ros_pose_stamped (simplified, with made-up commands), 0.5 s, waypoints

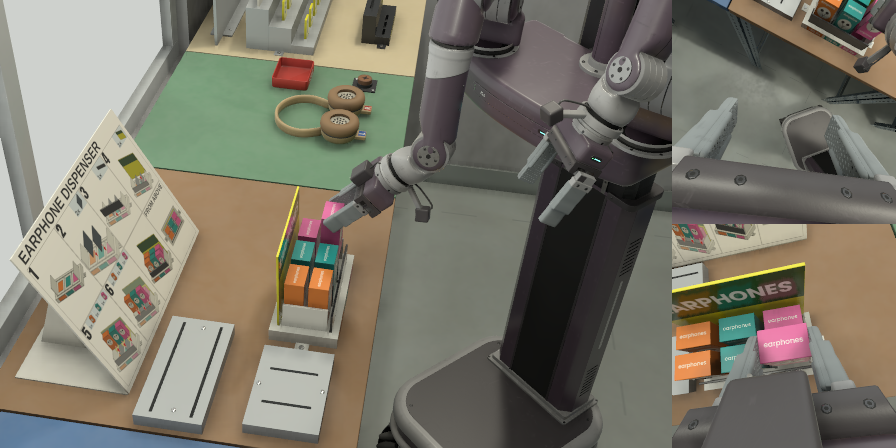R 460 -113 977, 48 -50 -72, -71 -70 1, 51. L 328 205 1164, 38 -21 -90, -48 -88 0, 94. Base. Camera 1243 855 1958, -49 -60 -63, -80 60 5
right_pose: {position: {x: 0.4601, y: -0.1133, z: 0.9770}, orientation: {x: 0.856, y: -0.358, z: 0.342, w: 0.148}}
right_gripper: {position: 0.0506}
left_pose: {position: {x: 0.3276, y: 0.2048, z: 1.1636}, orientation: {x: 0.944, y: -0.242, z: 0.215, w: 0.057}}
left_gripper: {position: 0.0940}
base: {forward: 0.0000, left: 0.0000, turn_left: 0.000}

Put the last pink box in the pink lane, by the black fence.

right_pose: {position: {x: 0.4607, y: -0.1129, z: 0.9370}, orientation: {x: 0.859, y: -0.356, z: 0.341, w: 0.143}}
right_gripper: {position: 0.0485}
left_pose: {position: {x: 0.3278, y: 0.2049, z: 1.1635}, orientation: {x: 0.944, y: -0.242, z: 0.215, w: 0.056}}
base: {forward: -0.0001, left: -0.0001, turn_left: 0.000}
